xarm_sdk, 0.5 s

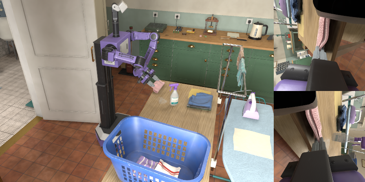R 424 5 858, 82 -9 -56, 56 -6 83, 5. L 438 139 857, 82 -9 -56, -56 7 -83, 5. Base. Camera 949 -1912 2032, -29 80 -53, 94 34 -1
right.set_servo_cartesian([424.5, 5.2, 857.7, 124.4, -0.1, 83.9])
right.set_gripper_position(42)
left.set_servo_cartesian([437.8, 139.3, 857.3, -124.3, 0.4, -96.2])
left.set_gripper_position(42)
base.move(0.0, 0.0, 0.0)

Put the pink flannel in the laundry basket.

right.set_servo_cartesian([435.5, 6.5, 876.6, 136.9, -0.1, 73.3])
right.set_gripper_position(0)
left.set_servo_cartesian([473.8, 135.5, 875.2, -136.9, 0.2, -106.7])
left.set_gripper_position(3)
